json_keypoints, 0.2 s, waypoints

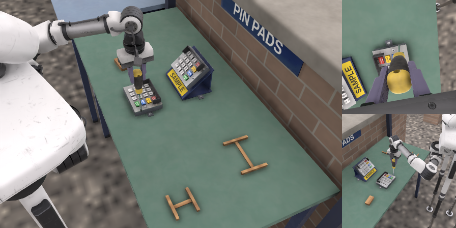R 594 125 195, 1 0 -100, -95 32 -1, 31. Base. Camera 99 -559 913, 47 49 -73, 73 -69 1
{"arm": {"points": [593.6, 125.9, 315.5, 618.5, 117.0, 195.6, 569.9, 133.6, 195.3]}, "base": [0.0, 0.0, 0.000]}

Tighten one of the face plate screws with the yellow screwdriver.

{"arm": {"points": [594.1, 124.9, 326.5, 615.6, 124.8, 206.6, 574.3, 124.4, 206.3]}, "base": [0.1, -0.1, 0.000]}
